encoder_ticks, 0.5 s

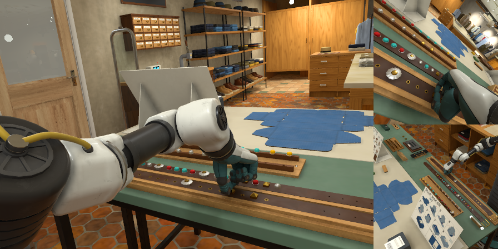R joints -12 51 102 37 -49 20, 413 -467 21, 2 -1 -100, 100 -9 2, 0, tips 16 40 102, 20 52 105, 7 43 69, -10 41 61, -22 40 55. Torso joints 419. Base. Camera -107 -703 343, 81 53 -27, 52 -85 -10
1912,2629,3214,2471,1485,2271,0,16,40,102,20,52,105,7,43,69,-10,41,61,-22,40,55,419,0,0,2048

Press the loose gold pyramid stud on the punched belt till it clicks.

1997,2602,3219,2486,1389,2235,9,18,29,106,18,65,108,6,42,73,-10,41,64,-21,39,59,418,0,0,2048
